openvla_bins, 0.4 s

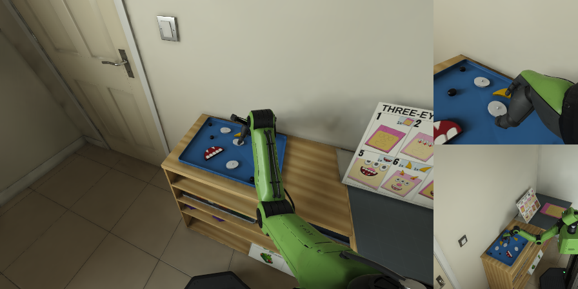R 111 -35 734, -25 61 75, 34 -68 66, 36, tips 15 12 125, 15 81 126, 6 44 75, -10 40 66. Base. Head -7 46. Camera 550, 0 -70 -72

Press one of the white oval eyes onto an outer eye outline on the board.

124 141 144 128 126 129 96 128 128 128 128 128 128 128 128 128 128 128 128 128 128 128 128 128
